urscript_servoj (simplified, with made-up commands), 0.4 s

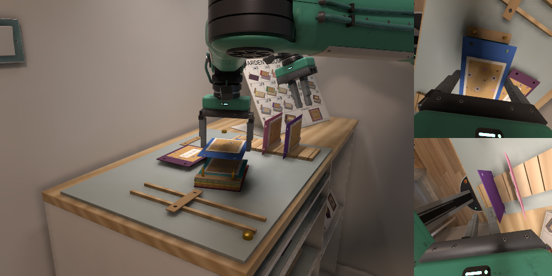R joints 97 20 -97 103 -62 83 -1, 449 13 157, -37 8 -92, 91 -15 -38, 22. L joints 99 57 -109 113 90 -78 -12, 533 292 84, 0 0 -100, 92 40 0, 104. Torso joints 640. Base. Camera 94 936 335, 59 -76 -29, -79 -61 0
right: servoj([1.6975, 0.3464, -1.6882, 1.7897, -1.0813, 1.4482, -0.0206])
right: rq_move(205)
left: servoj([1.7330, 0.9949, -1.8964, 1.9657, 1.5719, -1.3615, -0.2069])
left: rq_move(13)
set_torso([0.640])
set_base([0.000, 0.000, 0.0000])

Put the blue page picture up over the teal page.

right: servoj([1.6969, 0.3474, -1.6881, 1.7894, -1.0813, 1.4484, -0.0219])
left: servoj([1.7083, 1.0476, -1.9072, 1.9728, 1.5529, -1.3516, -0.2363])
left: rq_move(27)
set_base([0.000, 0.000, -0.0005])
